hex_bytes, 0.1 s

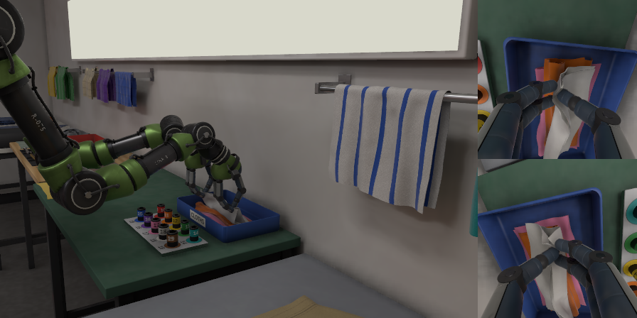R -21 405 1231, 12 99 6, -89 14 -44, 0, tips 0 -7 145, 12 5 147, -12 2 146. L -115 411 1389, 12 99 8, 84 -14 53, 0, tips 0 8 143, 12 -8 145, -12 -8 145. Base. Camera 487, 0 21 98, 100 0 0

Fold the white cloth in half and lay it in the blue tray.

80483A804800800800FFF8008008008008008008008008007FC7C9804800800800FFB800800800800800800800800800800800800
